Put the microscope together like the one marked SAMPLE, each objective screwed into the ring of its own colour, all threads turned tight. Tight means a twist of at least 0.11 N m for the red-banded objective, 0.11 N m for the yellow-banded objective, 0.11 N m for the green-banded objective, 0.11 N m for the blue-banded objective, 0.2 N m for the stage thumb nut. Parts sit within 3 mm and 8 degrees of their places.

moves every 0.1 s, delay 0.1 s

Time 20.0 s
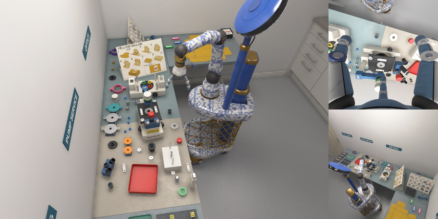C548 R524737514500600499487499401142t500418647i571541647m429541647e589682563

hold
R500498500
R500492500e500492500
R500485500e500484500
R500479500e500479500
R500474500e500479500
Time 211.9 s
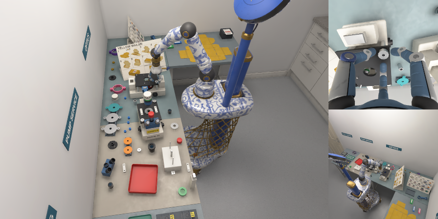C548 R485781575499600500471500404039t500473646i524514646m476514647e537662548

R500500500500443500500
R500502500500443500500
R500505500500443500500t500502500i498499500m502498500
R500507500500443500500t500505500i496498500m504497500
R500506500500447500500
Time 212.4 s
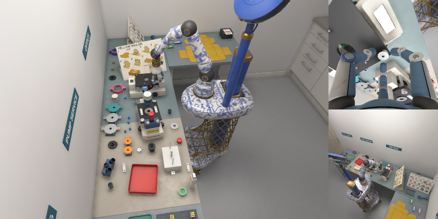C548 R485783575500600500562501422037t500474646i523513646m477513647e538662553

R501504500500467500500t500504500i496498500m504498500
R501501500499488500500t500505500i496498500m505498500
Ri497498500m505498500
Rt500505500i496498500m505497500
R500500500500504500500t500499500i496498501m500500499
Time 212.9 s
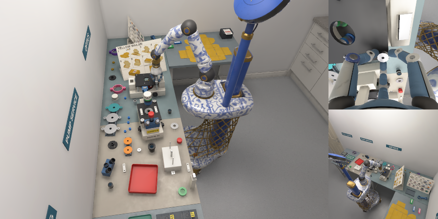C548 R485784575500600500588500453024t500480647i517510646m483510647e538663557

R500500500501524500500i496498500m500500499
R500500500501546500500t500506497i495497497m508495496
R500500499500556500500t500516493i484491490m519488490
R500500500500557500500t500523488i475486482m528483482
R500500500500557500500t500524487i472486480m529482480
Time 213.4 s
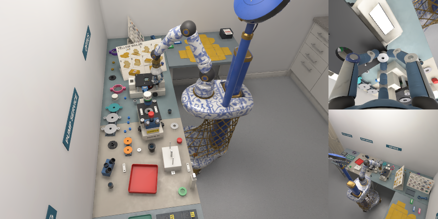C548 R485784575500600500529500404020t500482646i516508646m484510646e537663553

R500500500500557500500i473486481
R500499500500557500500
R500499500500557500500
R500499500500557500500
R500499500500557500500
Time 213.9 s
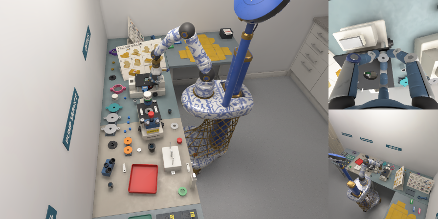C548 R485785575499600500430499428020t500482646i516508646m485510646e534663547

R500499500500558499500
R500499500500557499500
R500499500500557500500
R500499500500557500500
R501499500500557500500
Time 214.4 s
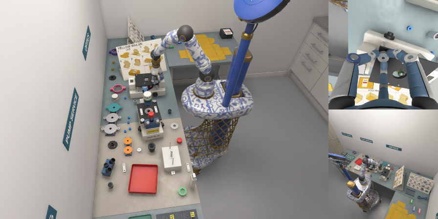C548 R485785575500600500404500528020t500482646i516508646m485510646e531664541

R501499500500556500500i472487481
R501499500500557500500
R500499500500557500500e492506482
R501499501501557500500
R501499500501557500500
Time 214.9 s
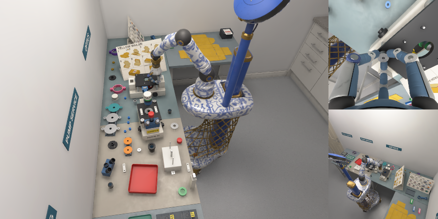C548 R485785575499600500479500598020t500482646i516508646m485510646e528667532

R501500500500556500500
R501500500500557500500
R501499500500557500500i472488482m527481480
R501499500500557500500
R501499500500557500500
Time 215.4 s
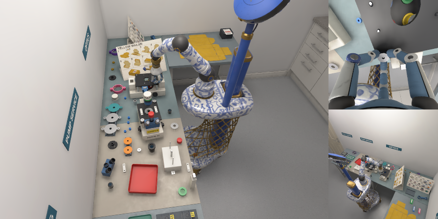C548 R485785575499600500576501565020t500482646i516508646m485510646e523672523

R501499500500556500500
R501500500500557499500e488517478
R501500500500557499500
R501499500501557500500
R501499500501557500500
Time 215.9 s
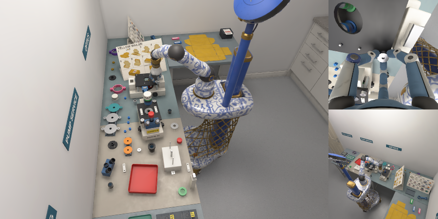C548 R485785575499600500593501464020t500482646i515509646m485510646e518680513

R501500500500557500500
R500499500500552500500t501517492i479490488m523486486
R500499500500533500500t500506498i492496497m508495497
Rt500499500i501500500m499500500
Rt500499500m499500500
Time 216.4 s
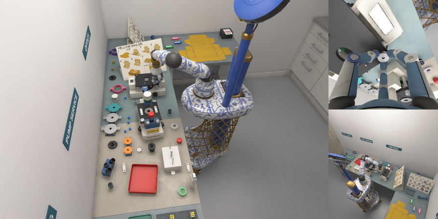C548 R485785575499600500546501411022t500481647i516509647m484511647e514687507

Rt500498499i501501499m499500499
Rt500498499i501501499m499500499
Rt500495500i504503500m495502500
Rt500494500i507504500m492503500
Ri505504500m494503500
Rt500497500i503502500
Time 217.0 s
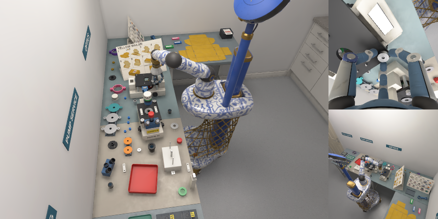C548 R485785575499600500547501412035t500474646i522512646m478513647e514687507

hold
hold
R500497500500478499500e503494503
R500494499500455499500
R500493500499446500500
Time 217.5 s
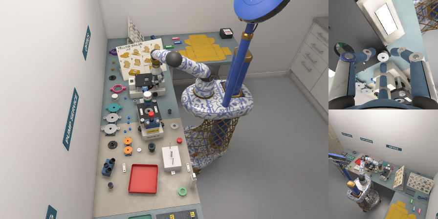C548 R485783574500600500573500432039t500473646i523514646m476514646e516683509

R500493500499445500500
R500496500500445500500
R500498500500446500500e510485515
R500499500500445500500
R500500500500445500500
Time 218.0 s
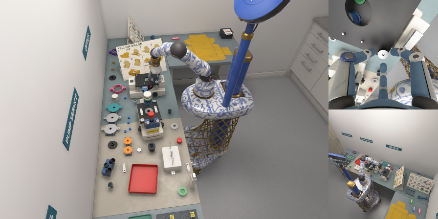C548 R485782574500600500596500528039t500473646i523514646m476514646e522674518

R500500501499446500500
R500500500499445500500
R500499500499445501500
R500499500500446501500
R500500501500446500500
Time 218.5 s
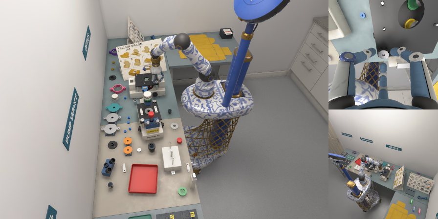C548 R485782574499600500535500594039t500473646i523514646m476514646e527668527

R500500500500446499500e506495513
R500500500499445500500
R501500500499444500500
R501499500500445500500
R500499500500446500500
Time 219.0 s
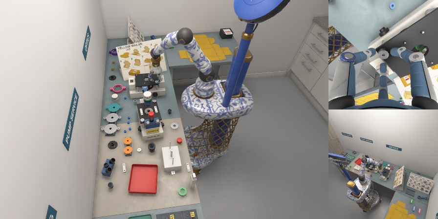C548 R485782575500600500430499572039t500473646i523514646m476514646e532664537

R500500500499446500500
R500500500499445500500
R500500500500445500500
R500500500500445500500
R500500500500446500500e502499508
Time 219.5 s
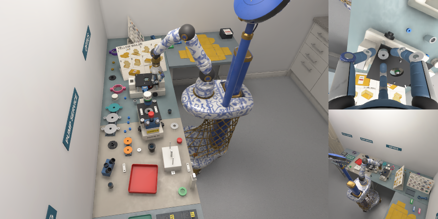C548 R485782575499600500401499488039t500473646i523514646m476514646e534663543

R500500500500445500500
R500500500500445500500
R500499500499445500500
R500499500499445499500
R500500500500445500500
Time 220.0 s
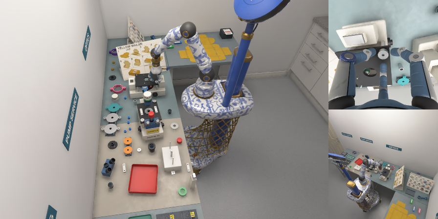C548 R485782575500600500470500405039t500473646i523514646m476514646e537662549

R500503500500446500500
R500505500500445500500t500502500i499499500m502499500
R500507500500445500500t500504500i497498500m504498500
R500506500500449500500
R501504500499468500500t500504500i497498500m504498500
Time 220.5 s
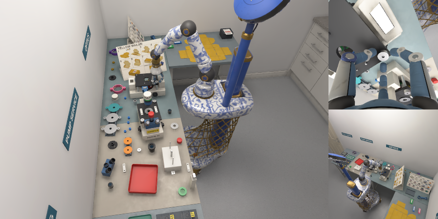C548 R485784575500600501557501418035t500475646i522513646m478513646e537663554

Rt500504500i497498500m504497500
R500500500500499500500i497498500
Rt500504500i497498500m504497500
Rt500499500i497498500m504498500
Ri497498500m504498500
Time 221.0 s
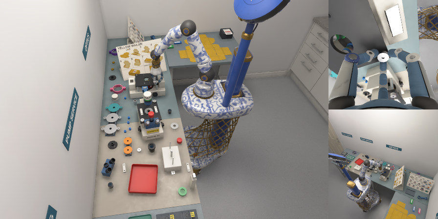C548 R485785575500600500572500430025t500479647i518510646m483510647e537663556

Rt500503499i497498499m504498498
R500500500500502500500t500513495i486492493m515491492
R500500501500520500500t500521490i476487484m525486483
R500500500500542500500t500523488i473485481m528484480e496500489
R500500500501553500500
R501499500501555500500
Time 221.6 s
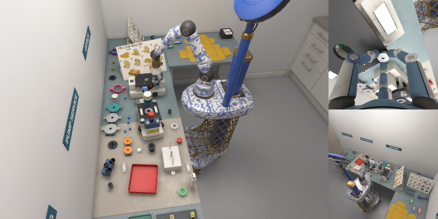C548 R485785575500600500537500407020t500482646i516508645m486510646e536663552

R501499500500555500500i473487482m525483481
R501499500500554500500
R501499500500555500500
R501499500500555500500
R501499500500555500500
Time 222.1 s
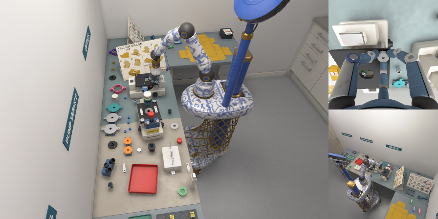C548 R485785575500600500449500414020t500482646i516508645m485510646e534663548

R501499500500555500500
R501499500500555499500e493503485
R501499499500555499500
R501499499501554500500
R501499500501554500500i473488482
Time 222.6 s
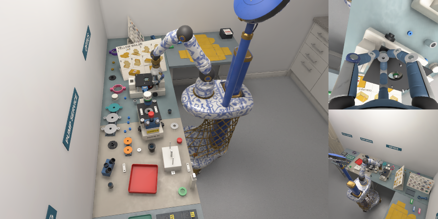C548 R485785575500600500400500500020t500482646i516508645m485510646e531665541

R501499499500555500500
R500499499500555500500
R500499500500554500500
R500499500501554500500
R500499500501554500500e492507481
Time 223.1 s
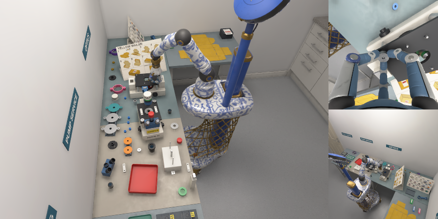C548 R485785575500600500448500586020t500482645i516509645m485510646e528667534

R500499500500554500500
R500499500500555500500
R500499500500555500500
R500499500501555500500
R500499500501554500500
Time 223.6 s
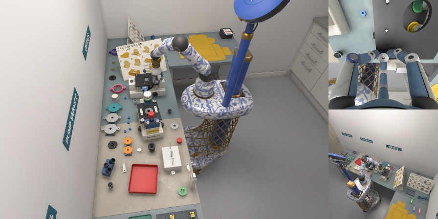C548 R485785575500600500556501583020t500482645i516509645m485510646e523672523

R500499500500554500500e490515479
R500499500500555500500
R500499500501555499500
R501499500501552500500t500517491i477490486m521486486
R500499500500534500500t500507497i490496496m508494496
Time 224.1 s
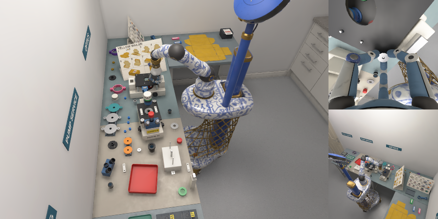C548 R485785574500600500600500497020t500482645i516509645m485510646e517680513

R500499500500513500500t500499500i500501500m499500500
Rt500499500i500501500m499500500
R501500500500500500500t500498500i501501500m499500500
Rt500498499i501501499m499500499
Rt500495500i504503500m495502500
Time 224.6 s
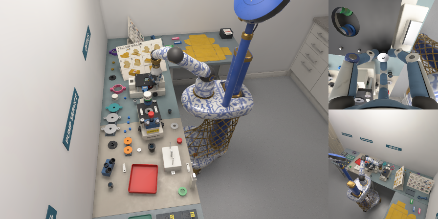C548 R485785574499600500597501476025t500479646i518510646m483511646e517681512

Rt500493500i505503500m492503500
Rt500495501i505503501m494503501
hold
hold
hold
R500496500500478500500
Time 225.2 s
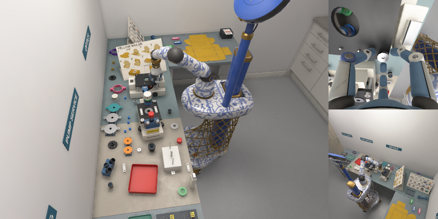C548 R485785574500600500597500476038t500473646i523514646m476514647e517681512

R499493500500457500500
R499494501500448500500
R500498501500448500500t500502500i498499500m503498500
R500503500500448500500t500505500i496498500m505497500e507488517
R500505500500451500500m505497500
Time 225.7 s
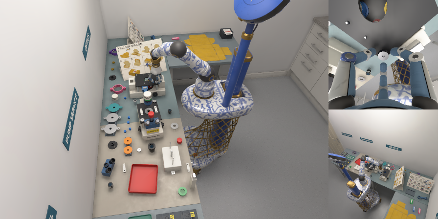C548 R485783575500600500589500545038t500473646i523513647m477514647e522674519

R500503500500470500500t500505500i496498500m505497500
R500501500500489500500t500505500i496497500m505497500
Ri496497500m505497500
Rt500499500i496497500m501499499
R500500500499503500500t500501499i499499499m503498498
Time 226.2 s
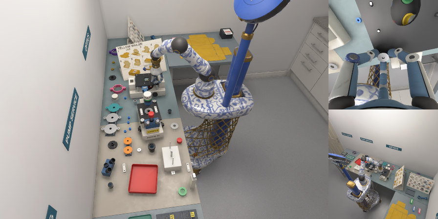C548 R485785575500600501559500581025t500480647i518510647m483511648e523672523

R500500500500514500500t500511495i487493493m515491492
R500500500500525500500t500521490i476486484m526484483
R500500500500530500500t500520490i475487484m526484483
R500499501500530500500
R499499501500524500500i475489485m523483484
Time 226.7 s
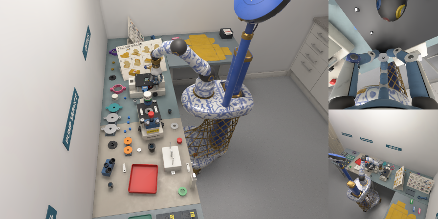C548 R485785574500600500584500554020t500482646i517507646m486511646e521674519

R499499501500517500500t500521488i472488482m525481481e496506491
R500499501500514500500t500524486i469487478m528479477
R500499501501513500500t500526484i466485475m531477474
R500499500501513500500
R500499501500513500500t500526485i466486476m530477474
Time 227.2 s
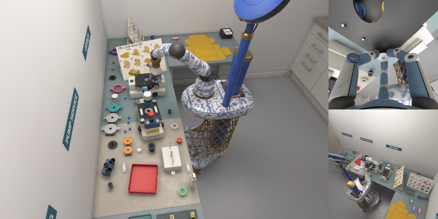C548 R485785574500600500596500528019t500482645i517507645m486511646e519677516

R500499501500513500500
R500499501500513500500
R500499501500513500500
R500499501500513500500
R500499501501513500500i465487476m529475474
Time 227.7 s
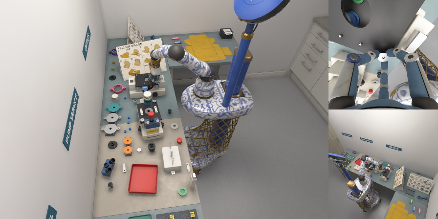C548 R484785574500600500600500501019t500483645i517507645m487512646e518679514

R500499501501513500500
R500499501500513500500
R500499501500513500500i464488475m528474474
R500499501500513500500
R500499501500513500500
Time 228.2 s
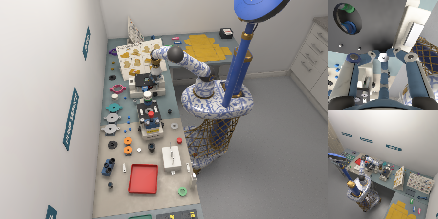C548 R484785574500600500598500478019t500483645i517507646m487512646e517681512

R500499501500513500500
R501499501500513500500t501525485i464490476m528473474
R501499501500508500500
Rt501525485i463491475m527472473
hold
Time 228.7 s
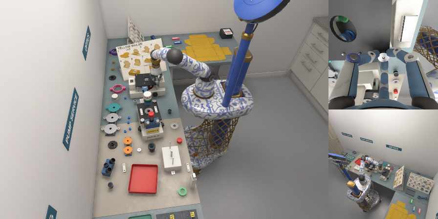C548 R484785574500600500592500460019t500483645i517507645m487512646e516683511

R500499501501501500500
hold
Rt501525485i463491475m527471473
R501499501500501500500
R501499500500505500500
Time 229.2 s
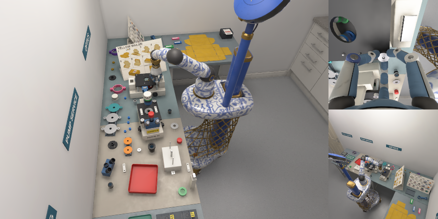C548 R484785574500600500592501460019t500483645i517508646m487511646e516683510

R500499500500509500500
R500499501500510500500
R500499501500510500500
R500499501500507500500t501525485i463492475m527470473
Rt501525485
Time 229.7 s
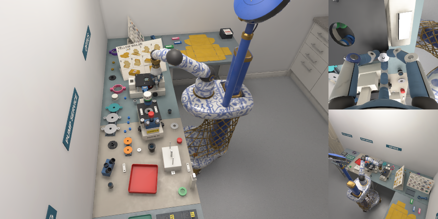C548 R484785574500600500585500448019t500483645i517507646m487511646e515684510

Rt501525485i462492475
Rt501525485m526469473
Rt501520489i470490481m524477479
Rt500507497i489497496m508491495
Rt500499500i501500500m500501500
